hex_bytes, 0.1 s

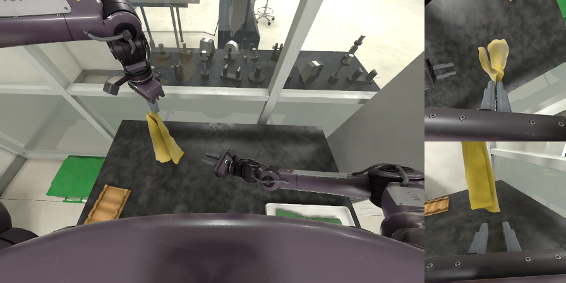R -24 642 310, -82 38 44, 47 0 88, 25. L -197 406 384, 0 100 0, -76 -1 64, 2. Base. Head 0 58. Camera 1620, 0 85 53, 100 0 0

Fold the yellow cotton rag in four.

800800800800800800C55800800800800800800FEB800800800800800
